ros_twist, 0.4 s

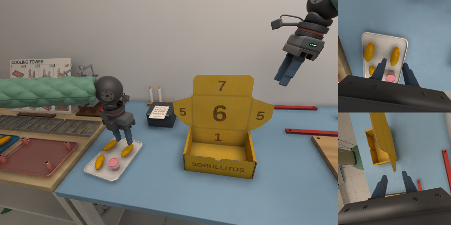R 877 -297 1072, -15 30 -94, 99 7 -13, 40. L 720 208 875, 0 0 -100, -16 -99 -1, 43. Camera 304 -144 1310, 78 30 -55, 30 -95 -9

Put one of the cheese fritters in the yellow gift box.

right_twist: {linear: {x: 0.002, y: 0.002, z: 0.000}, angular: {x: 0.00, y: 0.00, z: 0.00}}
right_gripper: {position: 0.040}
left_twist: {linear: {x: -0.001, y: 0.003, z: -0.101}, angular: {x: 0.00, y: 0.00, z: 0.00}}
left_gripper: {position: 0.043}
